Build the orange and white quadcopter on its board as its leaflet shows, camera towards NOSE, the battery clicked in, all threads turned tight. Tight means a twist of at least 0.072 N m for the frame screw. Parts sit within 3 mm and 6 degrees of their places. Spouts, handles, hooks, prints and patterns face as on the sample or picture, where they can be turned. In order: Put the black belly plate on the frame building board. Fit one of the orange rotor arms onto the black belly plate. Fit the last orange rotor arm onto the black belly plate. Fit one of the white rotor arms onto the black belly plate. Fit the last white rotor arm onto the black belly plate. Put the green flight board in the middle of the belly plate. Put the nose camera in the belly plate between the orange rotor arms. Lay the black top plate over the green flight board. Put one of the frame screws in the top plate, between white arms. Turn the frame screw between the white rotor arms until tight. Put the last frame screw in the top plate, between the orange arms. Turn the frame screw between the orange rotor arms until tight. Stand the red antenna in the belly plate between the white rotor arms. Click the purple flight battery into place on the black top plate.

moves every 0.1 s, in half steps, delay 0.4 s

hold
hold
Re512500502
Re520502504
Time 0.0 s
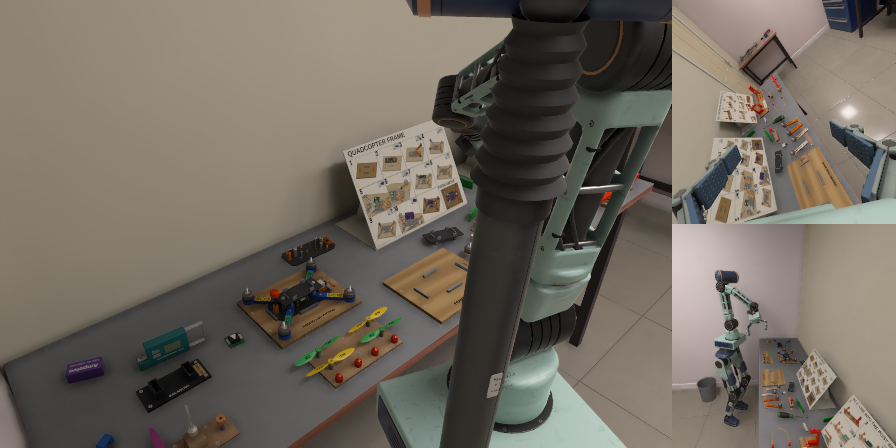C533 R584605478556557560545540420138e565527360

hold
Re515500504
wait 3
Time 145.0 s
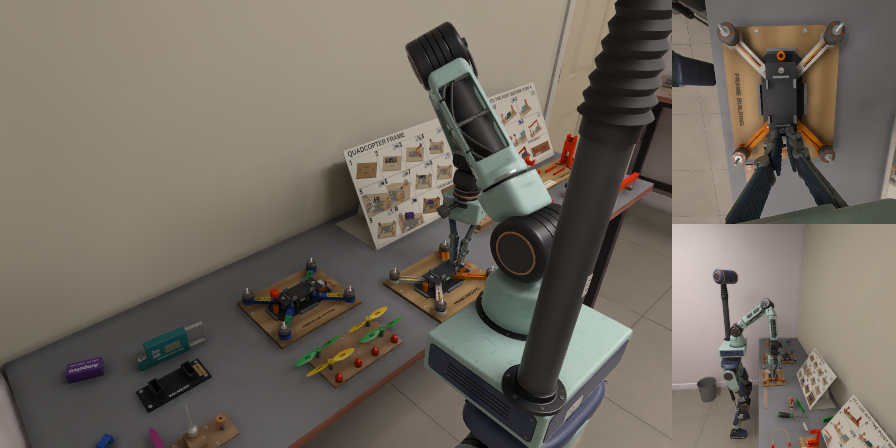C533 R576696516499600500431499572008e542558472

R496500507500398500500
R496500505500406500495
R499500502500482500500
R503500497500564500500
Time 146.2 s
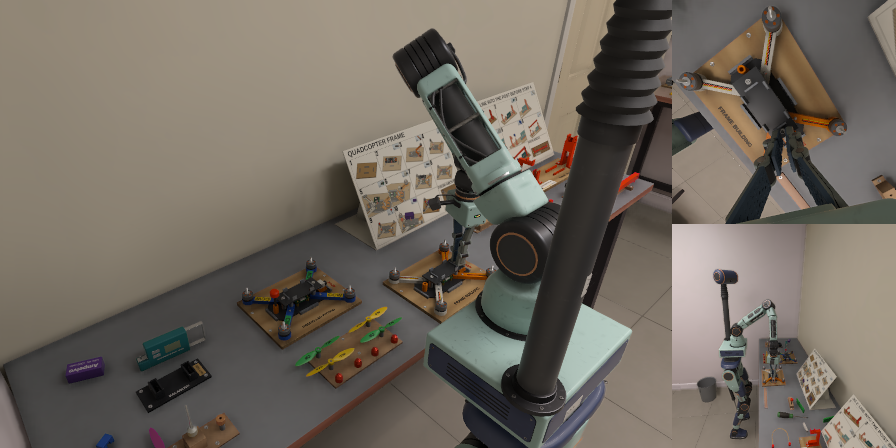C533 R577696515498600500465499594007e538560472

R498500506500404500500
R496500505500412500494
R499500502500484500500
R503500497500566500500
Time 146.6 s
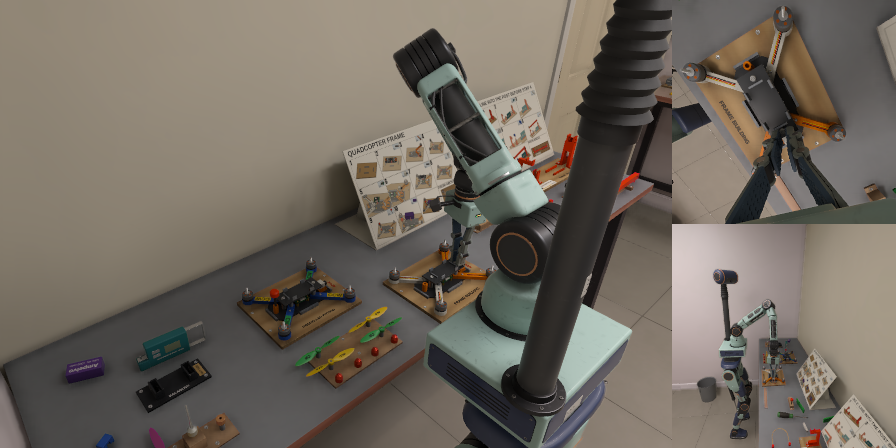C533 R576696516499600500440499580012e540559472

R504500493500602500500e460522498
R504500493500596500510
R500500500500516500500
R498500506500434500500
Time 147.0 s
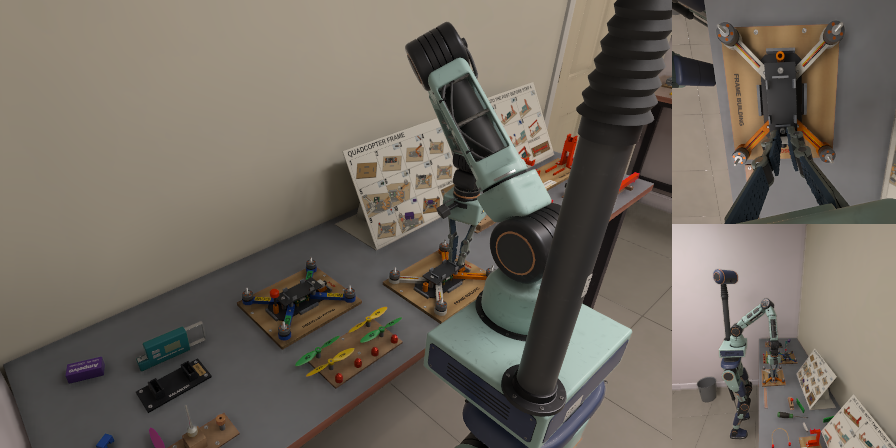C533 R576696516499600500431499572013e542558472

R496502507500396500500
R496502505500404500484
R499502502500480500500e503500500
R503502497500566500500
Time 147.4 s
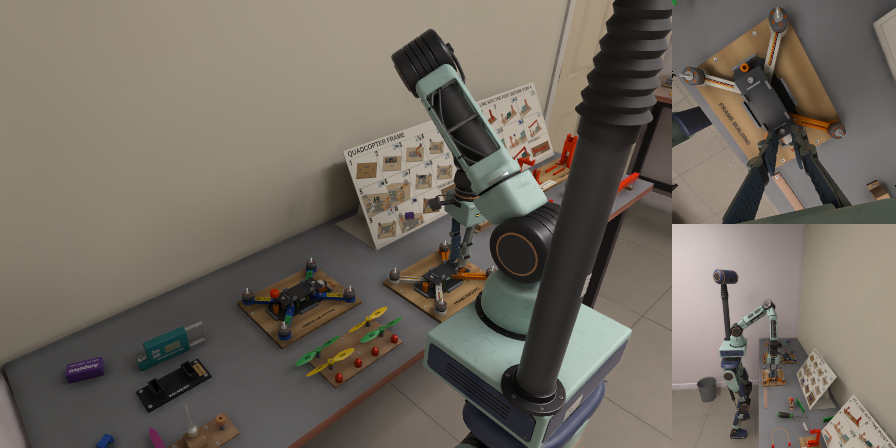C533 R576695515498600500443499582023e540559472

R502500494500602500500
R505500494500594500504
R501500498500518500500
R497500503500434500500e516490500
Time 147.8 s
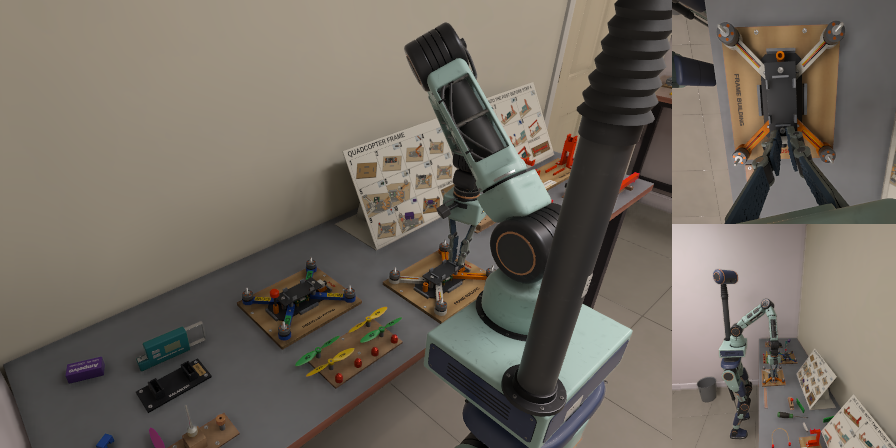C533 R576696516499600500431499573008e541559472

R495500506500396500500
R495500506500404500494
R499500502500484500500
R504500498500566500500
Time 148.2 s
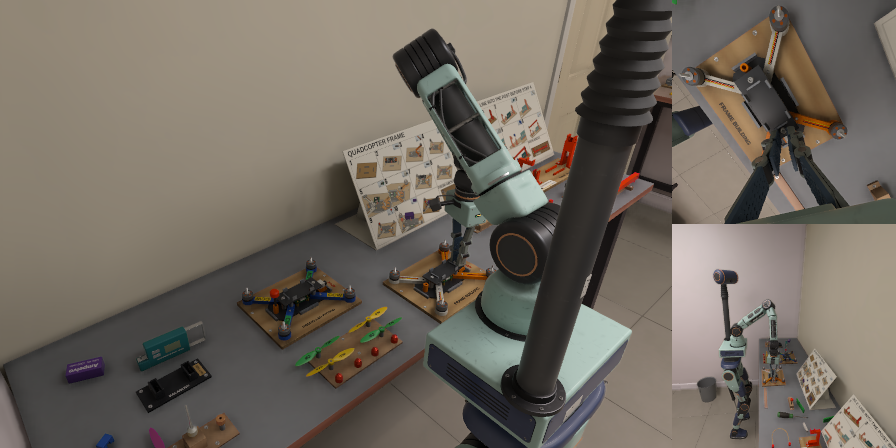C533 R576696515499600500443499582012e540559472

R505500494500604500500e462520499
R505498494500594500505e464520499
R500498500500516500500
R498500506500434500500
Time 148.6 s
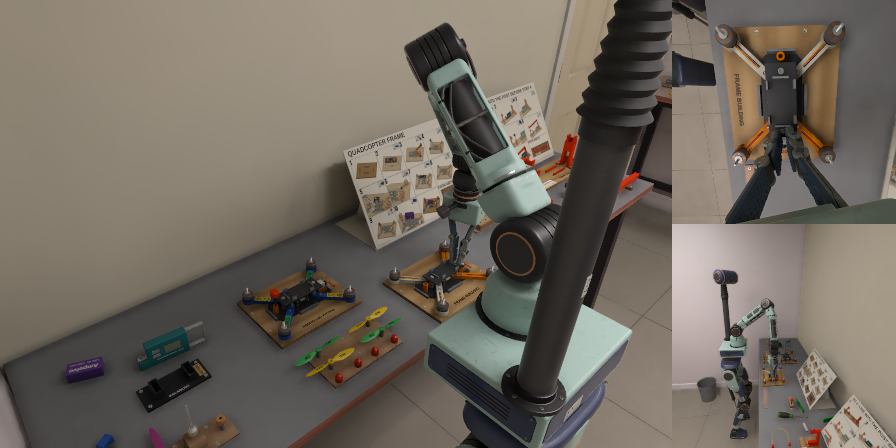C533 R576696516499600500431499573008e541558472

R495500506500396500500
R496500505500406500494
R499500502500482500500e503500500
R503500497500566500500
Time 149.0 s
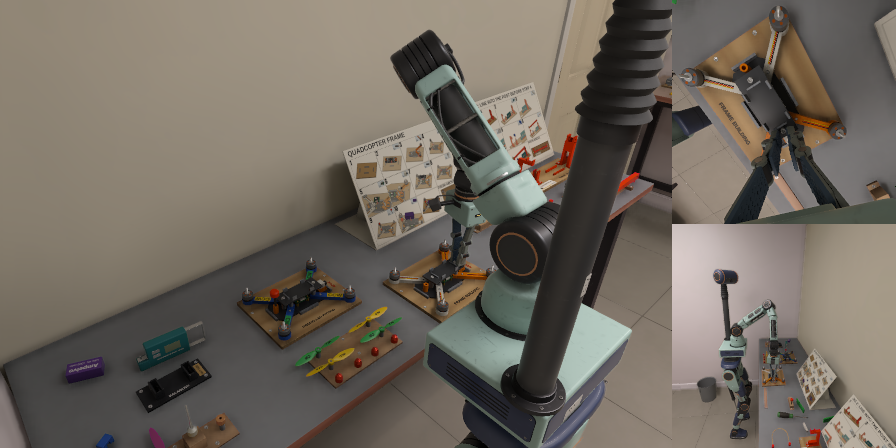C533 R576696516499600500442499581013e540559472

R504500493500604500500
R505500494500596500504
R501500498500516500500e490506499
R497500503500434500500
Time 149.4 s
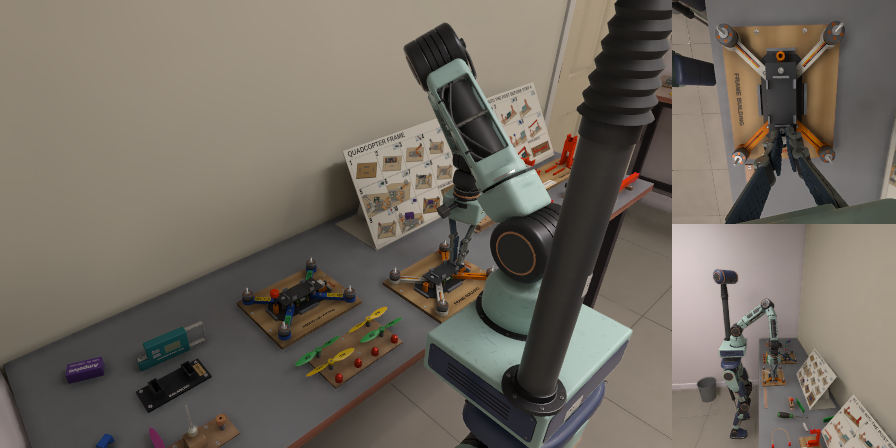C533 R576696516499600500431499572008e541559472

R495500506500396500500
R495500506500406500495
R499502502500484500500
R503502497500566500500e474516499
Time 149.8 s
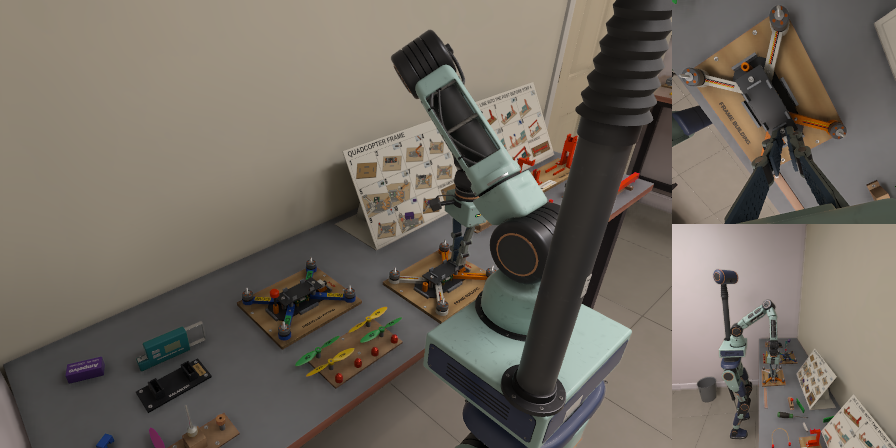C533 R576696515499600500442499582012e539559472

R505500494500604500500
R505500494500596500505
R501500498500518500500
R497502503500436500500e514490502
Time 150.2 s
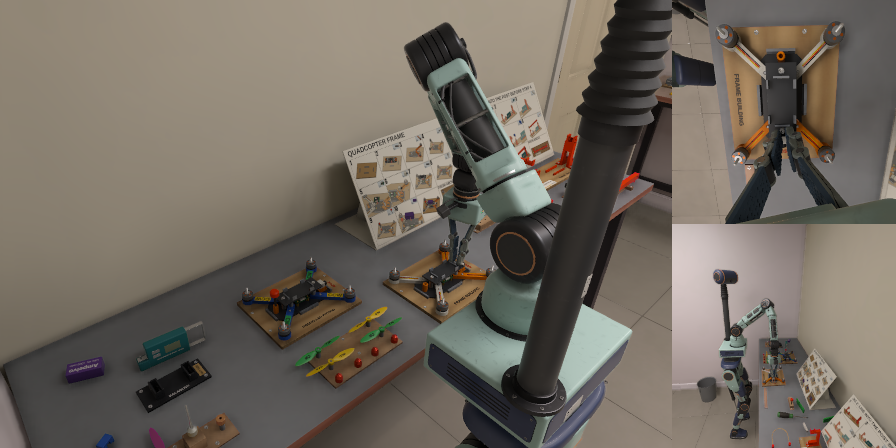C533 R576696516499600500431499572008e541559472

R496502507500398500500
R495500506500404500494
R499500502500484500500
R503500497500568500500
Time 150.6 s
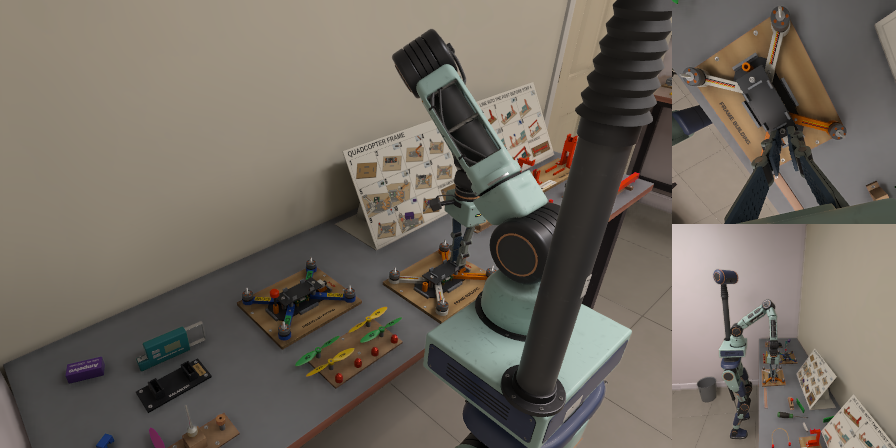C533 R576696515498600500443499582013e539559472

R504500493500604500500
R505500494500594500505e463522497
R501500498500518500500
R496500505500434500500
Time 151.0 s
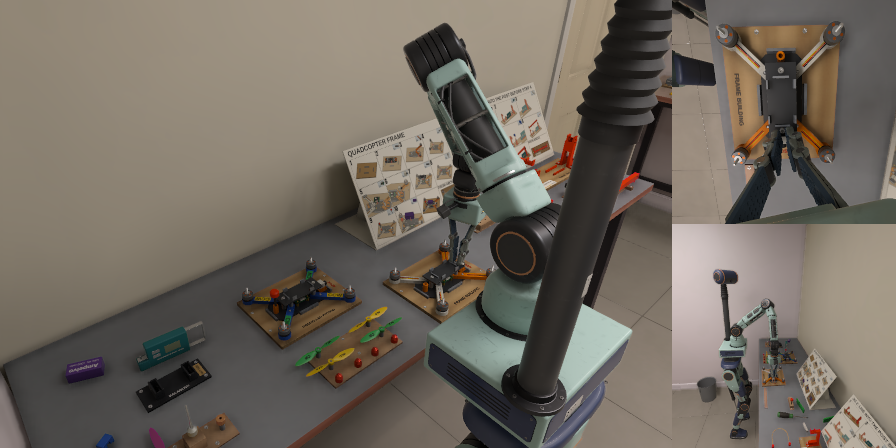C533 R576696516499600500431499573008e541559472

R496500507500396500500
R495500506500406500493
R499500502500482500500
R504500495500566500500e473516498
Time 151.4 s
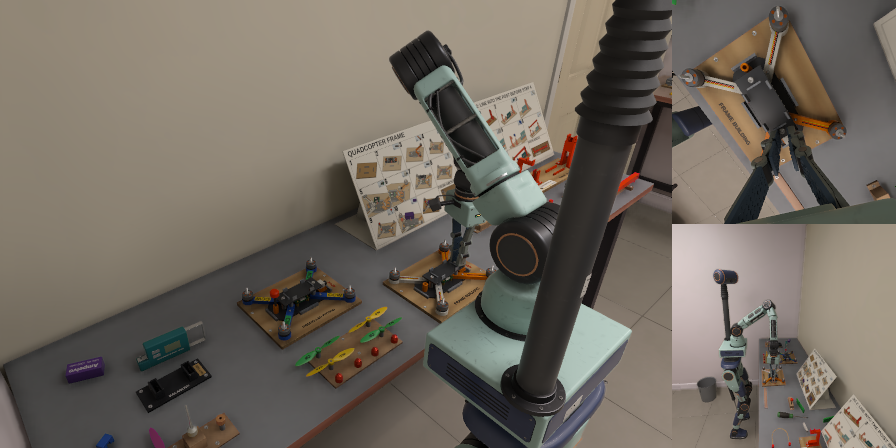C533 R576696515499600500443499582013e539560472

R505500494500604500500
R502500494500596500505
R501500498500516500500
R497500503500434500500
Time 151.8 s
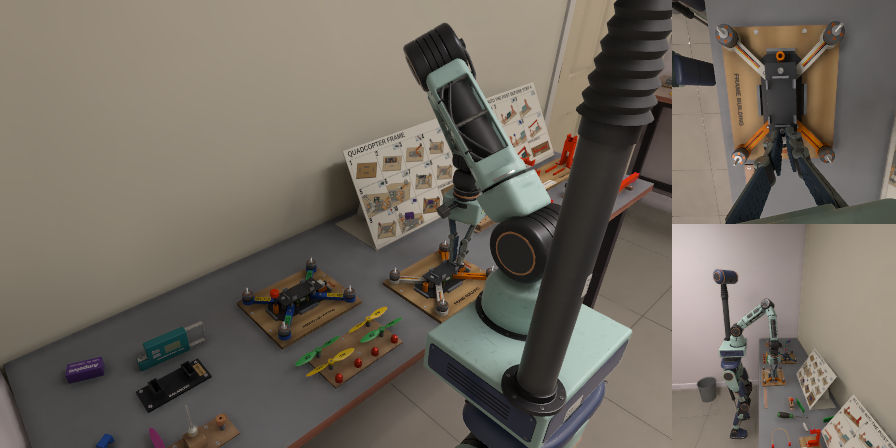C533 R576696516499600500431499572008e541559472

R495500506500398500500e529482503
R495500506500406500493
R499500502500482500500
R505500497500564500500
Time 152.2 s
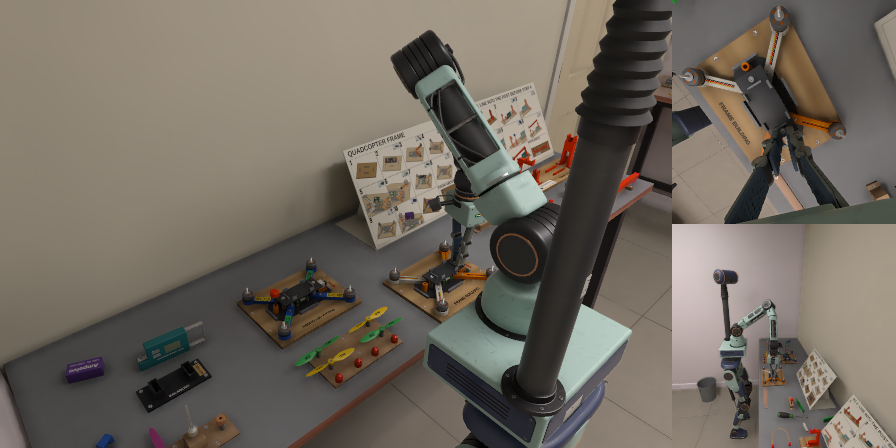C533 R576696515499600500443499582012e540559472

R505500494500604500500
R502500494500596500510e464522496
R500502497500518500500
R496502505500434500500
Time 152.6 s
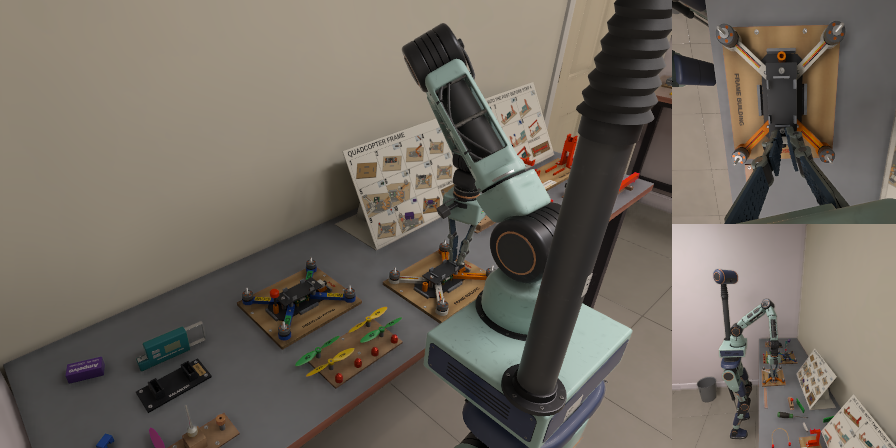C533 R576696516498600500431499572012e541559472

R498502506500396500500
R496502507500402500484
R497502503500480500500e502500501
R503502497500562500500
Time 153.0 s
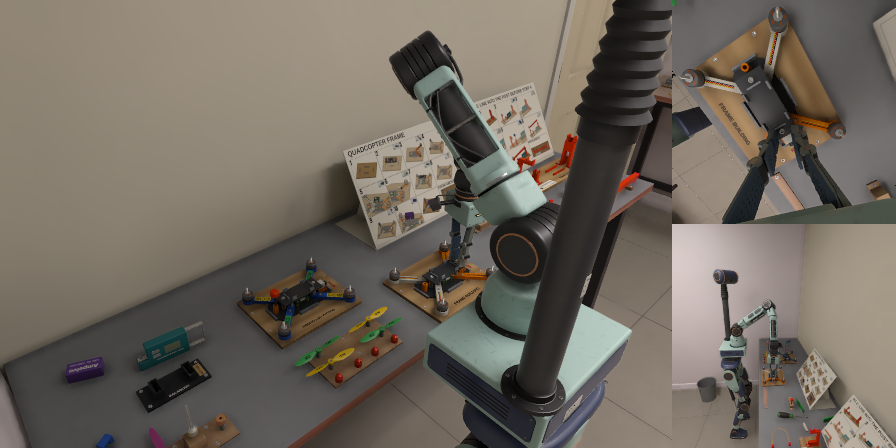C533 R576695515498600500443499582023e539560472

R504500495500592500500
R504500495500586500500
R503500497500552500500
R501500498501516498497
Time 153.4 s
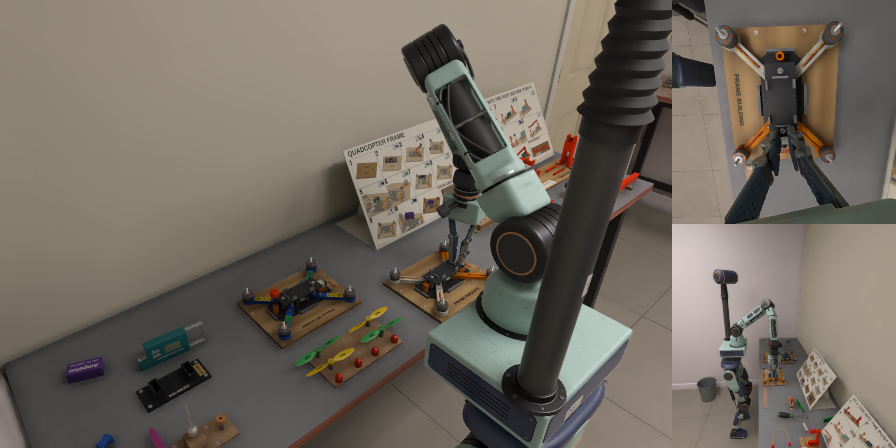C533 R576696516499600500431499572008e540559472

hold
hold
hold
hold
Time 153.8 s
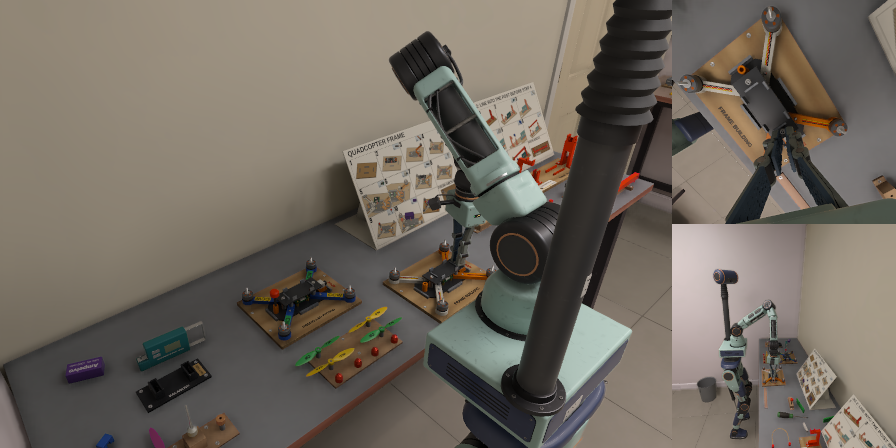C533 R577696515499600500465500594008e537561472

hold
hold
hold
R499500504500464500505e507496501
